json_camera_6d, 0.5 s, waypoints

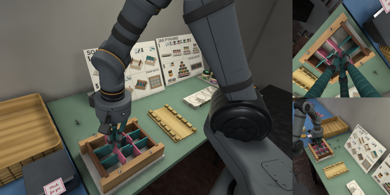R -105 156 554, -8 82 56, -78 30 -55, 9. Base. Camera 539, 8 -82 -57
{"arm": {"position": [-0.105, 0.156, 0.554], "rotation": [0.621, 0.483, -0.617, -0.780, 0.302, -0.548], "gripper": 0.009}, "base": [0.000, 0.000, 0.000]}

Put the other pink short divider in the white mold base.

{"arm": {"position": [-0.106, 0.167, 0.561], "rotation": [0.621, 0.484, -0.616, -0.780, 0.302, -0.548], "gripper": 0.000}, "base": [0.000, 0.000, 0.000]}
